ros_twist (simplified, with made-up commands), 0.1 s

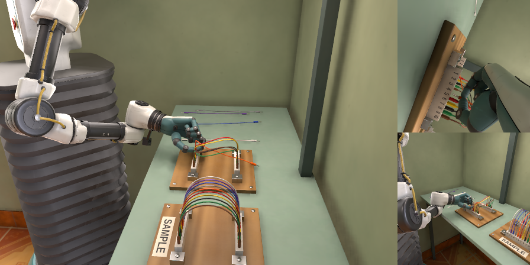R 239 -464 50, -9 -95 -30, 100 -9 0, 0, tips 18 37 107, 19 52 109, 6 46 62, -10 44 55, -23 42 50. Base. Camera -226 -1154 513, 51 74 -44, 82 -57 -1

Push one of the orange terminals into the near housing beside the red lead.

twist: {linear: {x: 0.006, y: 0.001, z: -0.001}, angular: {x: 0.00, y: 0.00, z: 0.00}}
gripper: {position: 0.000}
thumb: {thumb_x: 0.000, thumb_y: 0.000, thumb_z: 0.000}
index: {index_x: 0.000, index_y: 0.000, index_z: 0.000}
middle: {middle_x: 0.000, middle_y: 0.000, middle_z: 0.000}
ring: {ring_x: 0.000, ring_y: 0.000, ring_z: 0.000}
little: {little_x: 0.000, little_y: 0.000, little_z: 0.000}
cmd_vel: {linear: {x: 0.000, y: 0.000}, angular: {z: 0.00}}
